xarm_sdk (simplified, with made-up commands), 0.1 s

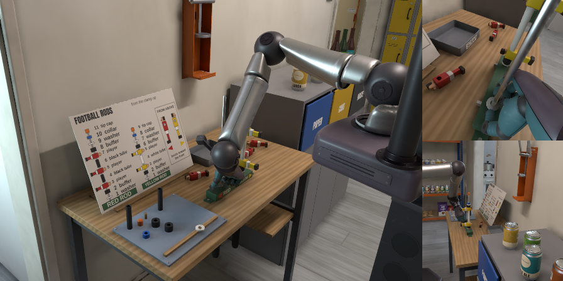R 453 185 26, 38 8 -92, 21 -98 0, 16, tips 17 25 107, 17 69 108, 7 43 73, -10 41 63, -21 39 57. Base. Camera -320 894 652, 69 -60 -41, -64 -77 4
arm.set_servo_cartesian([452.8, 184.8, 25.7, -179.9, -23.0, 12.4])
arm.set_gripper_position(144)
arm.move_thumb(16.7, 24.7, 106.8)
arm.move_index(17.3, 68.7, 108.1)
arm.move_middle(6.5, 43.2, 72.6)
arm.move_ring(-10.2, 41.2, 63.1)
arm.move_little(-21.0, 39.0, 57.4)
base.move(0.0, 0.0, 0.0)

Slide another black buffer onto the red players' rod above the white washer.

arm.set_servo_cartesian([444.0, 182.4, 39.7, -179.9, -23.0, 12.3])
arm.set_gripper_position(137)
arm.move_thumb(16.7, 25.7, 106.8)
arm.move_index(17.3, 68.8, 108.1)
arm.move_middle(6.5, 43.2, 72.9)
arm.move_ring(-10.2, 41.2, 64.9)
arm.move_little(-21.1, 39.1, 59.2)
base.move(0.0, -0.1, 0.0)
